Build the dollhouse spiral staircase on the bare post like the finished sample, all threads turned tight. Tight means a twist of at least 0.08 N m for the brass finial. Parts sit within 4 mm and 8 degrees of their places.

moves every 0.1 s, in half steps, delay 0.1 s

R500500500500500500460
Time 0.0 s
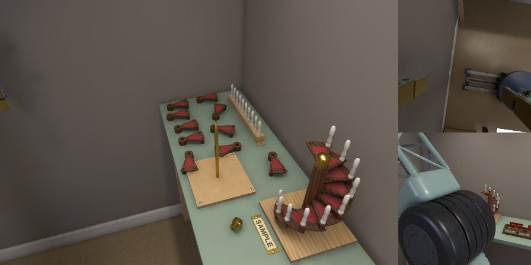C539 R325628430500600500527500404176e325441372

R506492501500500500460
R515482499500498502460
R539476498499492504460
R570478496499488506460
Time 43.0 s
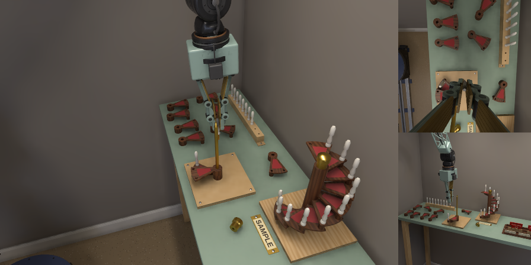C539 R503622409504600499599496510008e423454390

R420510420499510506500
R438528434500510508500
R456538454502508509500
R478544477
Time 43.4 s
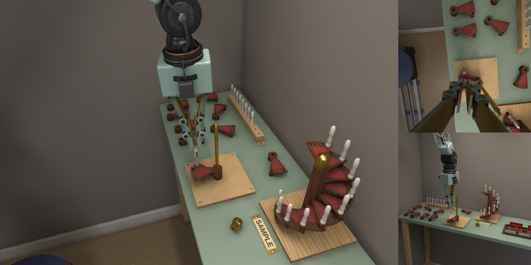C539 R488625394502600500600498502008e418445381

R491538492
R498522498
R500508500
hold
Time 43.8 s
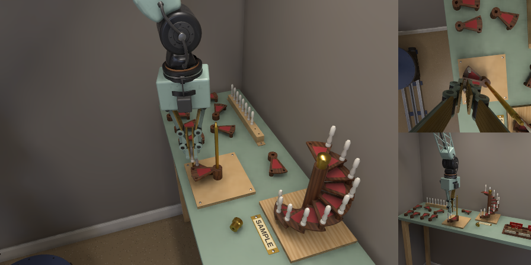C539 R486632392500600500600500501008e422450379

hold
R500508500
R500514500
R500520500
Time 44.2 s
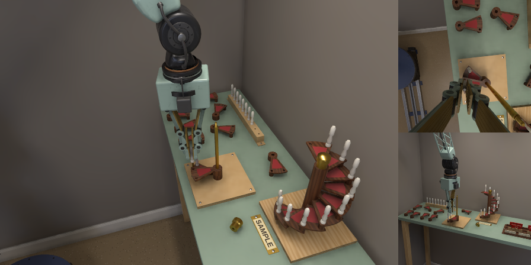C539 R486633392500600500600500501008e422450380

R500522500
R500524500
R500526500
R500522500
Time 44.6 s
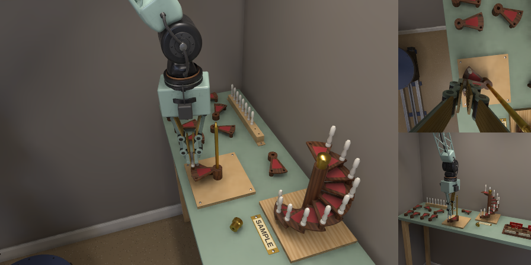C539 R486638392500600500600500501008e425454380

R500516500
hold
hold
R500500500
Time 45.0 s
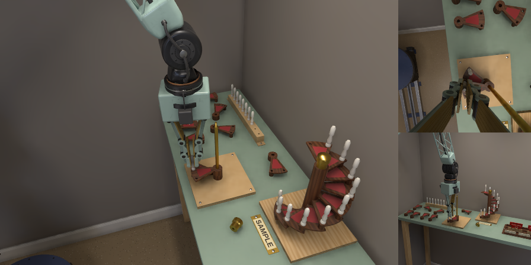C539 R486640392500600500600500501008e426455380

R500502500
hold
hold
R500500500500500500518
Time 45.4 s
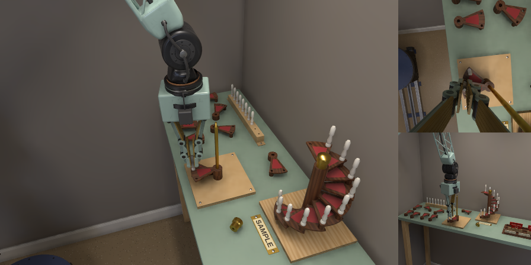C539 R486640392500600500600500501008e426455380

hold
hold
hold
hold
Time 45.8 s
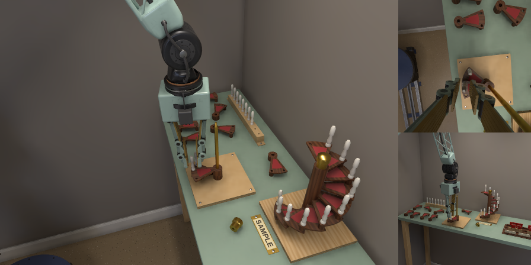C539 R486640392500600500600500501026e426455380

hold
hold
R500484500
R500466500
R499446504
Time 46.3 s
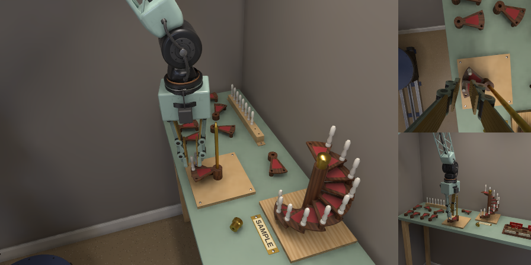C539 R486638392500600500600500501026e425454380

R500440510500496500518
R502454531500488500500
R505476556500478500500
R517500587500466502500
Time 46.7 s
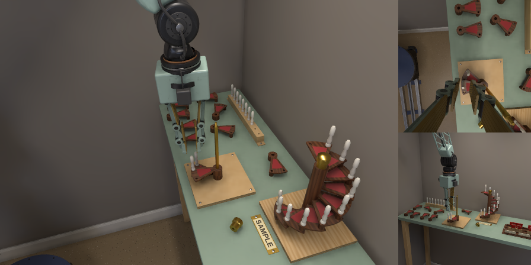C539 R486628396501600500600499507032e419447381

R529510608500458502500
R535518619500454500500
R536522622500452500500
R537524620502452498500
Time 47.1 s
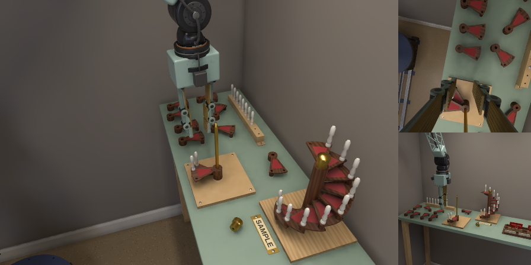C539 R493631422499600499591501541044e422456398

R539528620502452498500
R536530615504454499500
R533536609504456499500
R526542583505466497500
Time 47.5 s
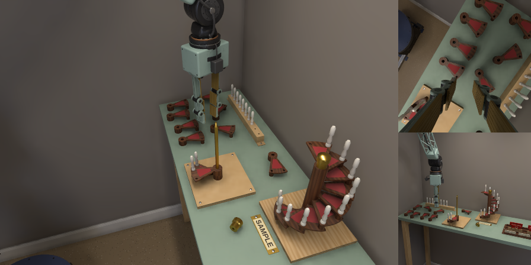C539 R500636444498600498575502566044e424466409

R517546557503478496500
R509544526505490497500
R504540509
R500524498
